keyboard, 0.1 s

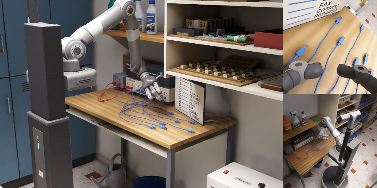R 121 651 2128, 53 66 -53, -30 -44 -85, 23, tips 0 -24 157, 30 124 157, 0 22 160, -30 125 157. Camera 1544, 0 27 96, 100 0 0

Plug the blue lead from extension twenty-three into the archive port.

> d8 f2 s11 i3 e8 l2 x1
